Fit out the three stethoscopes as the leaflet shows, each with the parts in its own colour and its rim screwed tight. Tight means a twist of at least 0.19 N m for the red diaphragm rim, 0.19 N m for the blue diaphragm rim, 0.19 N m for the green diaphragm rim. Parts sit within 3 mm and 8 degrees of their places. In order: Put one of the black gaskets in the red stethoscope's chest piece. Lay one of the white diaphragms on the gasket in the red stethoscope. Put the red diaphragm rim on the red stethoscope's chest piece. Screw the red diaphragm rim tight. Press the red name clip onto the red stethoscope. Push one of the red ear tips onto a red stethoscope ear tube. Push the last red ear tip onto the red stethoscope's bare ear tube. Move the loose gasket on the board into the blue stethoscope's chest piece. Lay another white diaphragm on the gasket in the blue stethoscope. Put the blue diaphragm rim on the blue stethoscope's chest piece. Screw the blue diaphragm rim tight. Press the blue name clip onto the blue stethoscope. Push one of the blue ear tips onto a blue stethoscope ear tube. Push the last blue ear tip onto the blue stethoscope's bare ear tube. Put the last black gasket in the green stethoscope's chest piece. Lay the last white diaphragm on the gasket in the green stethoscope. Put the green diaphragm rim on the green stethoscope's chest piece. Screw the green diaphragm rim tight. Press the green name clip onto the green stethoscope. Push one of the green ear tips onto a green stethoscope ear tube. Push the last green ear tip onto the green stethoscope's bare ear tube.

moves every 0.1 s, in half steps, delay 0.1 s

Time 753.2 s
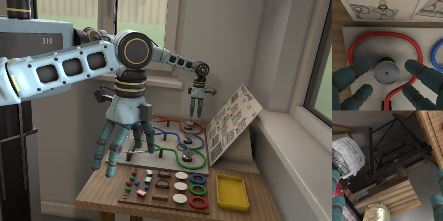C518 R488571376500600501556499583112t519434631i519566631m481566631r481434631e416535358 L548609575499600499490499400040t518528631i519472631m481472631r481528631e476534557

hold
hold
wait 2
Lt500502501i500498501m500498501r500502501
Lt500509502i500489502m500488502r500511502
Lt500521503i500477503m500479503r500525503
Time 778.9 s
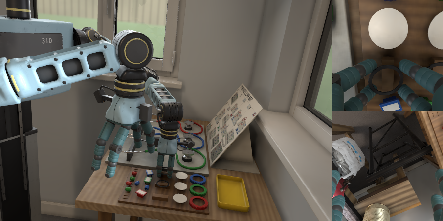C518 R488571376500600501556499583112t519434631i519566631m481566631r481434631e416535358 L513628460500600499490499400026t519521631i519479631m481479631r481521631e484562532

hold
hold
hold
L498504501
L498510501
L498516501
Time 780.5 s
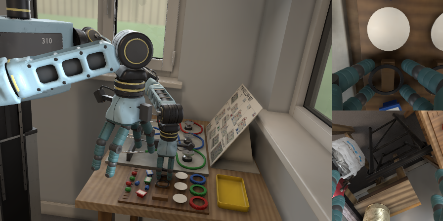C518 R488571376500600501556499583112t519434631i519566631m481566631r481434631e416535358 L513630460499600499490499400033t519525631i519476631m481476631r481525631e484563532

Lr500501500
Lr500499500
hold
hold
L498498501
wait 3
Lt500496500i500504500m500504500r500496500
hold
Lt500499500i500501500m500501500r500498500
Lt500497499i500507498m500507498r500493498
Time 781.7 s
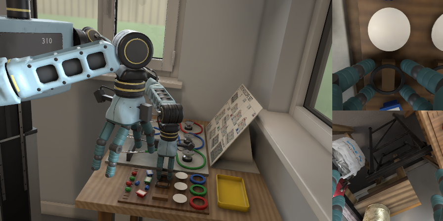C518 R488571376500600501556499583112t519434631i519566631m481566631r481434631e416535358 L513630461499600499490499400029t519523631i519478631m481478631r481523631e484563532

Lt500501500i500501500m500501500r500499500
Lt500497500i500505499m500505499r500495499
Lt500494499i500508498m500508498r500491498
Lt500492498i500512496m500512496r500487496
Lt500494498i500510497m500509497r500490497
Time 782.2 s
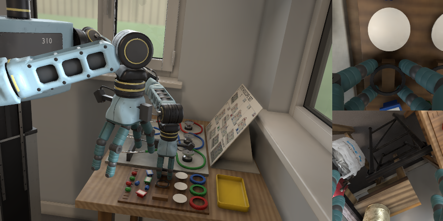C518 R488571376500600501556499583112t519434631i519566631m481566631r481434631e416535358 L513630461499600499490499400023t519520630i519481630m481482630r481518630e484563532

Lt500498499i500505499m500503499r500496498
Lt500500501m500501501r500497500
Lt500501501i500498501m500499501r500500501
L498494501t500501501i500498501m500498501r500500501
L497492500t500503501i500495502m500496501r500503501
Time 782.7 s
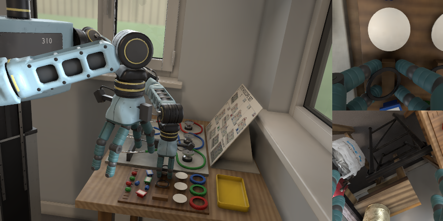C518 R488571376500600501556499583112t519434631i519566631m481566631r481434631e416535358 L513630461499600499490499400016t519517630i519485629m481485630r481516630e484563532

L497488500
L497488500t500503501i500495501m500495501r500504500
L498486501m500496501r500504500
L498486501
Lt500501500
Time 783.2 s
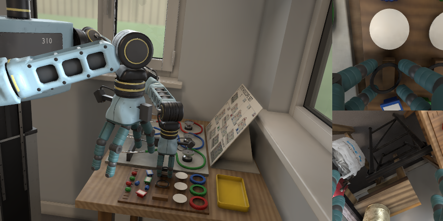C518 R488571376500600501556499583112t519434631i519566631m481566631r481434631e416535358 L513628461500600499490499400025t519520631i519480631m481480631r481520631e484562532

Li500499500
hold
hold
L500494500t500506500i500494500m500494500r500506500
L503492498t500513500i500487500m500486500r500513500
L514494495
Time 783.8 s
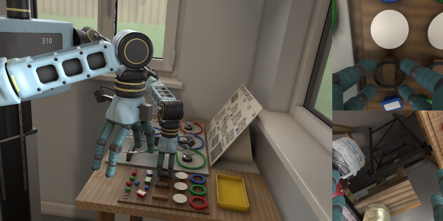C518 R488571376500600501556499583112t519434631i519566631m481566631r481434631e416535358 L513627461499600499490499400031t519524631i519477631m481477631r481524631e485562532

L521496495m500491500
L523502494
L519506496
L510510498
L504512499
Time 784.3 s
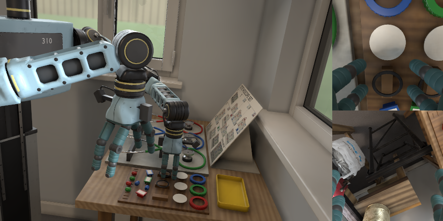C518 R488571376500600501556499583112t519434631i519566631m481566631r481434631e416535358 L517627460499600499490499400052t519534631i519466631m481466631r481534631e485562530

L500512500
L497510500
hold
L497502500
hold
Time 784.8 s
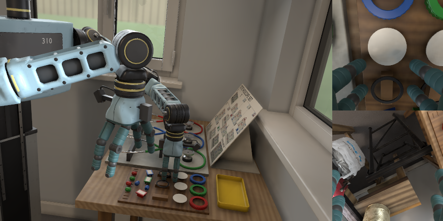C518 R488571376500600501556499583112t519434631i519566631m481566631r481434631e416535358 L518629460499600499490499400052t519534631i519466631m481466631r481534631e485563529

hold
L498498501
hold
hold
L500496500
L501494502
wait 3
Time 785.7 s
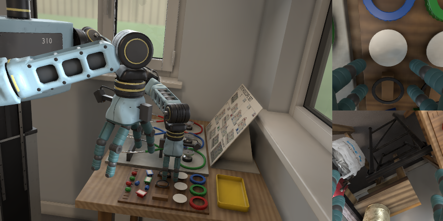C518 R488571376500600501556499583112t519434631i519566631m481566631r481434631e416535358 L518629460499600499490499400052t519534631i519466631m481466631r481534631e485562530

hold
L496500498
L493500497
hold
hold
L497500500
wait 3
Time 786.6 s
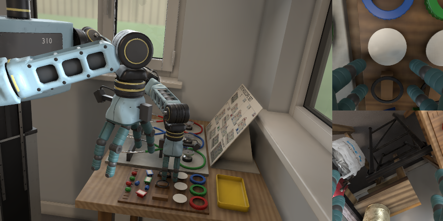C518 R488571376500600501556499583112t519434631i519566631m481566631r481434631e416535358 L518629460499600499490499400052t519534631i519466631m481466631r481534631e485562529

Lt500495500i500505500m500505500r500495500
hold
Lt500495500i500505500m500505500
Li500504500m500504500r500496500
Lt500498499i500504499m500504499r500496499
Lt500498500i500503500r500497500
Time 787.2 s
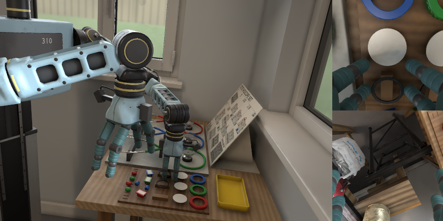C518 R488571376500600501556499583112t519434631i519566631m481566631r481434631e416535358 L518629460499600499490499400041t519529631i519472631m481471631r481529631e485562529

Lt500499500i500500501m500501500r500499500
Li500499500
Lt500501500
Li500499500
Lr500498500
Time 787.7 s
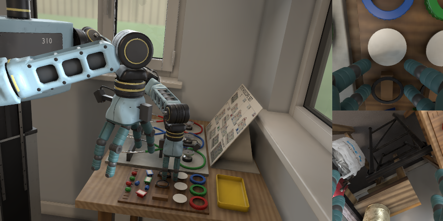C518 R488571376500600501556499583112t519434631i519566631m481566631r481434631e416535358 L518629460499600499490499400040t519528631i519472631m481471631r481529631e485562529

hold
L497494500
L497492500m500502499
L497488500
L497488500r500498500
Lm500502500
hold
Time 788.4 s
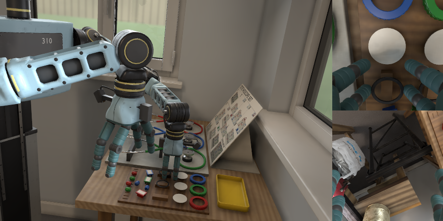C518 R488571376500600501556499583112t519434631i519566631m481566631r481434631e416535358 L518628460500600499490499400041t519528631i519472631m481471631r481529631e485562530

hold
hold
L497496500m500503500
L498494501r500497500
L498492501
L498492501
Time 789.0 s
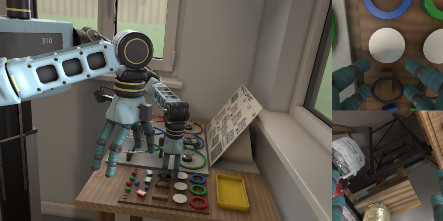C518 R488571376500600501556499583112t519434631i519566631m481566631r481434631e416535358 L518627460499600499490499400041t519528631i519472631m481472631r481529631e486562530

L497492500
L497492500m500503499r500497499
L497492500
L497492500
hold
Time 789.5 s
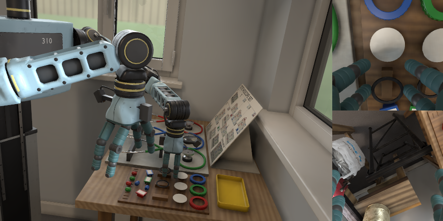C518 R488571376500600501556499583112t519434631i519566631m481566631r481434631e416535358 L518626460499600499490499400041t519528631i519472631m481472631r481528631e486561530

hold
hold
hold
L501480516500500497500
L505460535
L512440562501500494500
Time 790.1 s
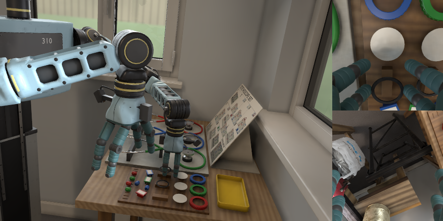C518 R488571376500600501556499583112t519434631i519566631m481566631r481434631e416535358 L518625460500600499490499400041t519528631i519472631m481472631r481528631e486561530

L516430586500500493500
L521440607500500493500
L524456622500500493500
L527470633500500493500
L530478637500500493500
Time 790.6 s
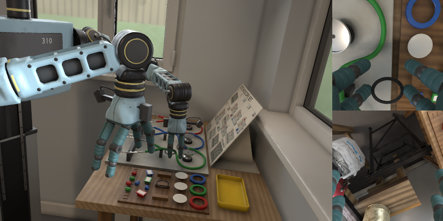C518 R488571376500600501556499583112t519434631i519566631m481566631r481434631e416535358 L522614477504600499490499400041t519528631i519472631m481472631r481528631e483550545

L530484640500500493500m500503500
L532486639500500493500
L534488640501500492500r500496499
L534490640501500492500
L535492641500500490500
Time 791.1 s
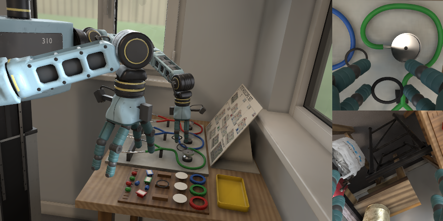C518 R488571377500600501556499583112t519434631i519566631m481566631r481434631e416535358 L529611503509600498490499400041t519528631i519472631m481472631r481528631e474530559

L533494641501500487500
L531494642499500481500m500504499
L529494643498500477500
L526496645499500474500r500497500
L523498648499500471500e464468511
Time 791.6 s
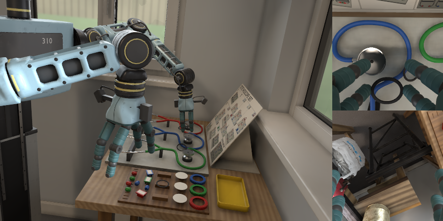C518 R488571376500600501556499583112t519434631i519566631m481566631r481434631e416535358 L536611531518598497490499401041t519528631i519472631m481472631r481528631e467515562

L523498648501498470500
L523498648500498468500
L523502645499498471500r500497499
L523508638500500473500
L518514617499500478500
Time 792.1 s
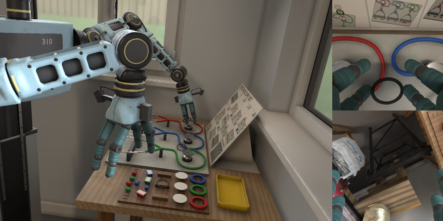C518 R488571376500600501556499583112t519434631i519566631m481566631r481434631e416536358 L543611559536593495490499400041t519528631i519472631m481472631r481528631e460511565

L514514590500500483500
L507510556
hold
hold
L497498502502500499500
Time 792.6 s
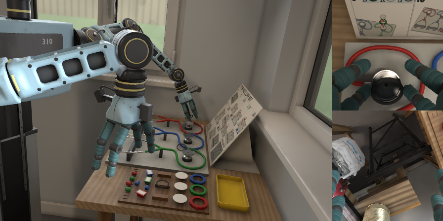C518 R488571377500600501556499583112t519434631i519566631m481566631r481434631e416536358 L546613576546589495490499401041t519528631i519472631m481472631r481528631e459517567

hold
L497498500
L497500500
L497506500499500496500r500498500
L496514498500500490500m500502500
L498518497499500488500
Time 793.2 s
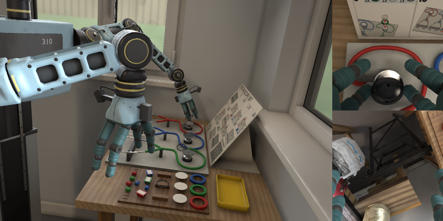C518 R488571376500600501556499583112t519434631i519566631m481566631r481434631e416536358 L546613576547588495490500401041t519528631i519472631m481472631r481528631e459518567

L496516498499500488500
L496510498r500497500
hold
L496502498
hold
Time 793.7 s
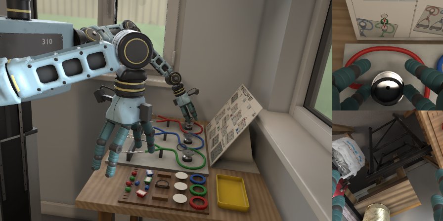C518 R488571376500600501556499583112t519434631i519566631m481566631r481434631e416536358 L546616576552585495490500401041t519528631i519472631m481472631r481528631e458519568

hold
hold
L497500500
L499502498
hold
Lr500498499
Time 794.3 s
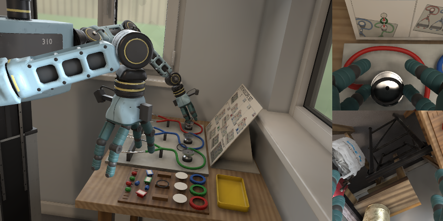C518 R488571376500600501556499583112t519434631i519566631m481566631r481434631e416536358 L546617576552585495490500401041t519528631i519472631m481472631r481528631e458519568

hold
hold
L494498499
hold
hold
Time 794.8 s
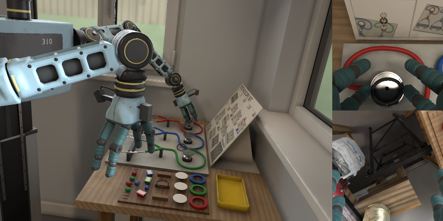C518 R488571376500600501556499583112t519434631i519566631m481566631r481434631e416536358 L546617576552585495490500401041t519528631i519472631m481472631r481528631e458520567

L496498498r500498500
hold
hold
hold
Lt500507500i500493500m500494500r500506500
Lm500492500r500508500
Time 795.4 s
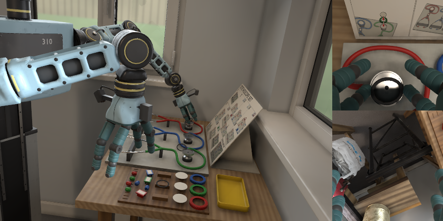C518 R488571376500600501556499583112t519434631i519566631m481566631r481434631e416536358 L546617576552585495490500401041t519528631i519472631m481472631r481528631e458519567

Lm500491500r500508500
Lm500495500r500504500
Lm500499500
hold
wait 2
L495478489501500504500
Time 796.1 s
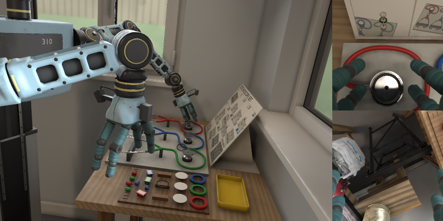C518 R488571376500600501556499583112t519434631i519566631m481566631r481434631e416536358 L546617576552585495490500401054t519535631i519465631m481464631r481535631e458519567

L493458476501500512500
L490446448501500516500
L488448423501500519500
L485464395503500518500
L482480376501500516500e524456476
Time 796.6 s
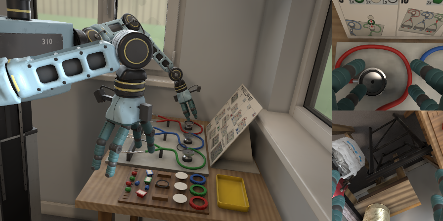C518 R488571376500600501556499583112t519434631i519566631m481566631r481434631e416536358 L544610568545589495490500400054t519535631i519465631m481465631r481535631e458512566

L479490366500500514500
L478496364499500513500
L480496363501500512500
L482498363501500512500
L482498363501500512500
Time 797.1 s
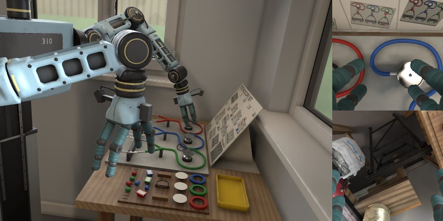C518 R488571376500600501556499583112t519434631i519566631m481566631r481434631e416535358 L541609542536593497490500401054t519535631i519465631m481465631r481535631e463505561

L482498363499500513500
L481498365499500513500
L482498366499500513500
L482500366501500512500
L484502365500500510500
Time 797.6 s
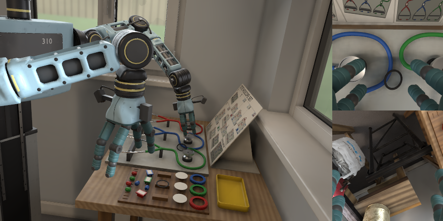C518 R488571376500600501556499583112t519434631i519566631m481566631r481434631e416535358 L537609516528596497490500401054t519535631i519465631m481465631r481535631e470513560

L486504365500500510500
L489506366500500507500e537668452
L491510365500500507500
L491512362500500507500
L491514358500500507500
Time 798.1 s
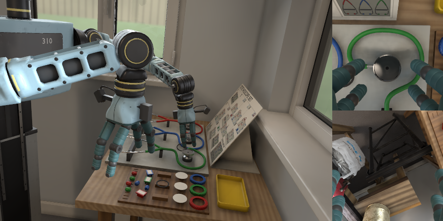C518 R488571377500600501556499583112t519434631i519566631m481566631r481434631e416535358 L535611490521598498490500400054t519535631i519465631m481465631r481535631e477542554

L489514359500500507500
L488514362502500506500
L490514363501500504500
L490512363501500504500
L490512360499500506500
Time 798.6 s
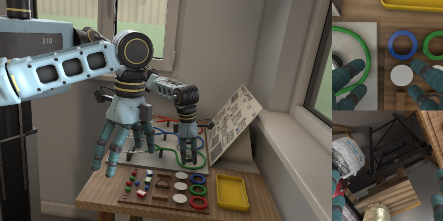C518 R488571376500600501556499583112t519434631i519566631m481566631r481434631e416535358 L533614463516599498491500400054t519535631i519465631m481465631r481535631e484562532

L491512358500502507500
L491514358500502507500
L490526368
L487540384500500503500
L485550413
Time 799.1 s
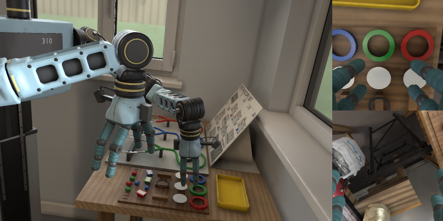C518 R488571376500600501556499583112t519434631i519566631m481566631r481434631e416535358 L532618436510599499490500401054t519535631i519465631m481465631r481535631e489566506

L486550442
L490538468
hold
hold
hold
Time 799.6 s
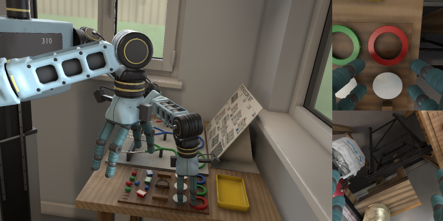C518 R488571376500600501556499583112t519434631i519566631m481566631r481434631e416535358 L530626426510600499490500400054t519535631i519465631m481465631r481535631e487567494

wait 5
L500500503
hold
hold
hold
L496504501
L496510501
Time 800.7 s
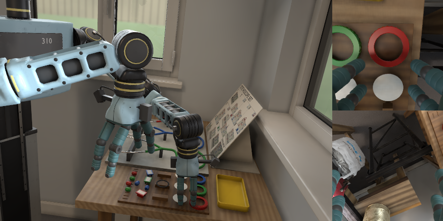C518 R488571376500600501556499583112t519434631i519566631m481566631r481434631e416535358 L530626426510599499490500400054t519535631i519465631m481465631r481535631e487567494

L494512499
L497512500
L497508500
hold
hold
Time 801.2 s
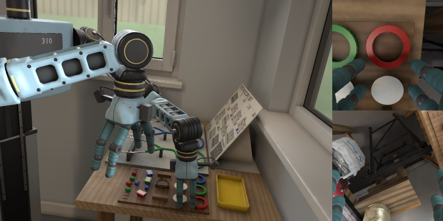C518 R488571376500600501556499583112t519434631i519566631m481566631r481434631e416535358 L530629426510599499490500400054t519535631i519465631m481465631r481535631e486568494

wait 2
Lt500495500i500505500m500505500r500495500
hold
Lt500495500i500505500m500505500r500495500
Lt500499500i500501500m500501500r500499500
Lt500498499i500504499m500504499r500496499
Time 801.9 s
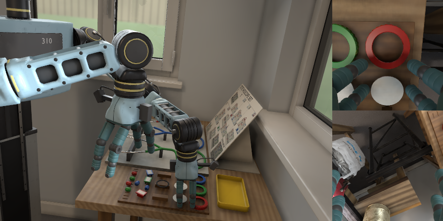C518 R488571376500600501556499583112t519434631i519566631m481566631r481434631e416535358 L530629426510599499490500400045t519530631i519469631m481469631r481531631e486568494

Lt500498500i500503500m500503500r500497500
Li500504500m500504500r500496500
Lt500498500i500503500m500503500
Lt500498500i500503500m500504500r500497500
Lt500500501i500499500m500501500r500499500
hold
Lt500501500
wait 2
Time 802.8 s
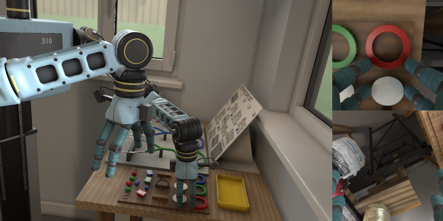C518 R488571376500600501556499583112t519434631i519566631m481566631r481434631e416535358 L530629426510599499490500400040t519528631i519472631m481471631r481529631e486568494

L498496501
L498492501m500501499r500498500
L498488501
L497486500m500502499
L497484500
L497484500m500502500
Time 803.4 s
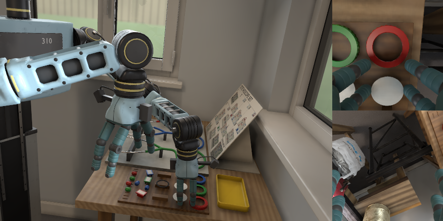C518 R488571376500600501556499583112t519434631i519566631m481566631r481434631e416535358 L530627426510599499490500400040t519528631i519472631m481471631r481529631e487567494

L498488501r500498499
Lm500502500
hold
hold
L499478516499500498500m500503500e501504512
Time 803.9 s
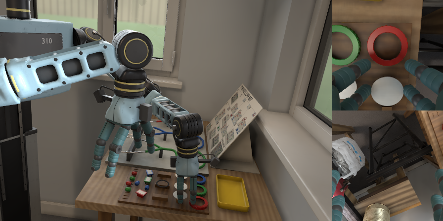C518 R488571376500600501556499583112t519434631i519566631m481566631r481434631e416535358 L530626426510599499490500400040t519528631i519472631m481471631r481528631e487567494

L500458532499500496500r500498500
L503434557499500491500
L503424578500500490500
L503434605500500490500r500497500
L502454625500500493500
